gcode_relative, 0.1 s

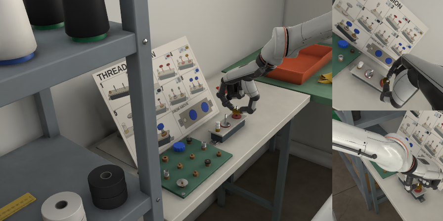R 545 -86 55, 0 0 -100, 100 4 0, 10, tips 25 43 155, 26 85 157, 9 64 89, -15 61 79, -31 60 72. Base. Camera -41 831 656, 62 -62 -48, -72 -69 -5

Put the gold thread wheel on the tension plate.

G91 G1 X0.0 Y-0.9 Z-3.4 A0.0 B0.0 C0.0 S0.0
